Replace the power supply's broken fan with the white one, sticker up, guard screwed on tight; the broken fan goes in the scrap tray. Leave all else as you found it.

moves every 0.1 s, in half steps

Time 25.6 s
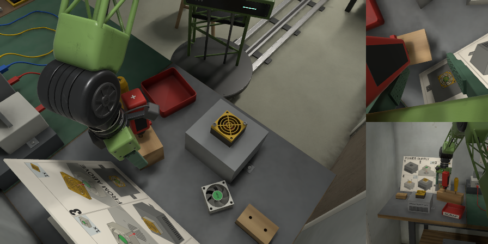C557 R478640320518598511551500414075e498515404

R486490491
R484474490
R487456493
R493438496
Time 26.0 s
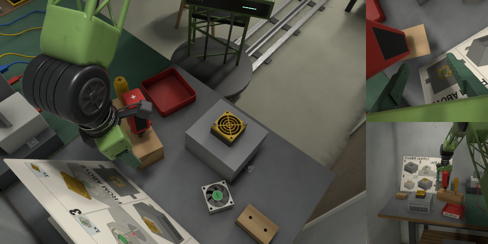C557 R475635318518598511551500414075e497514405

R499426499499500501500
R500414500499498501500
R500404500499494501500
R500400500499492504500
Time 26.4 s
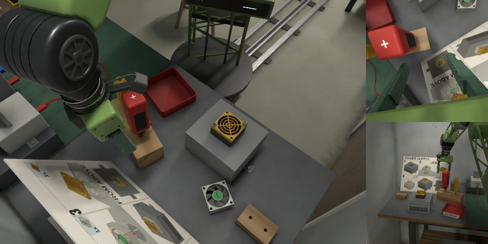C557 R475616318517598510553499415075e499507411

R503400500497492506500
R508404503497492506500
R514414506499492504500
R528434509497492503500
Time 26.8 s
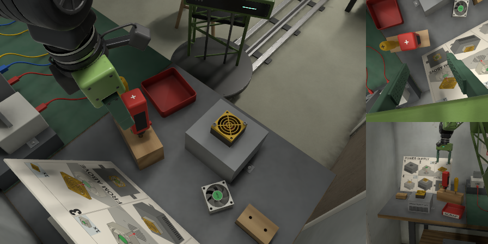C557 R476594318513599509558500419075e504500418

R544458513497492503500
R564478519497490506500
R579492523496490507500
R589504527494490506500
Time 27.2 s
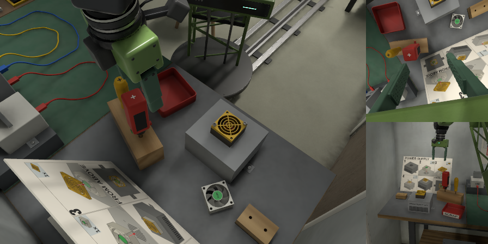C557 R490589322508599507564500423075e513492425

R592514527496488504500
R590528526496488504500
R586540525494488506500
R582552523496490504500
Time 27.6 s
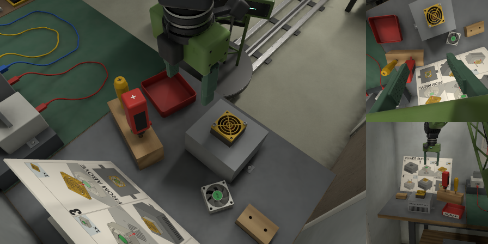C557 R510595328504600503571500429075e525486431

R576560520496492504500
R568570520497492503500
R561576519497494503500
R551584514499496501500
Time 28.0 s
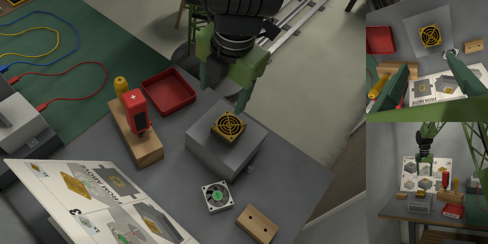C557 R525610333501600501575500433075e533486430

R542584512499496501500
R527576507
R516562504
R506544503
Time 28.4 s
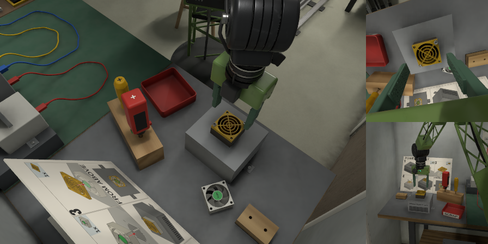C557 R532627335500600500576500435075e536490424

R503528500
R501514501
hold
hold
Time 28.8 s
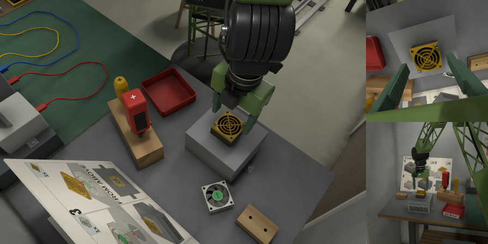C557 R532631335500600500576500435075e536492422

hold
R499508499
R499518499
R499528499
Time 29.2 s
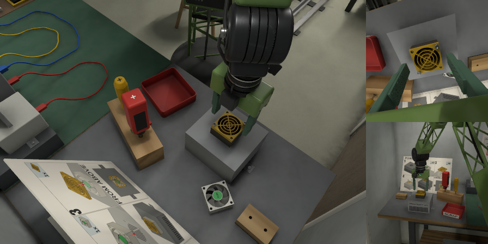C557 R532633335500600500576500435075e536492421

R499530499
R500522497
R500514500500502500474
hold
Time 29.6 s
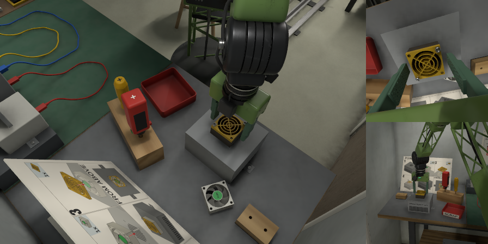C557 R532638334500600500575500434074e536495418

R500504500
hold
hold
hold
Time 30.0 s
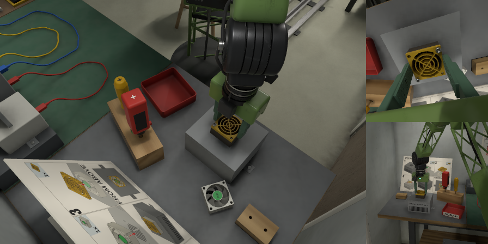C557 R532638334500600500575500434058e536495418

hold
R500498500
R500494500
R500490500
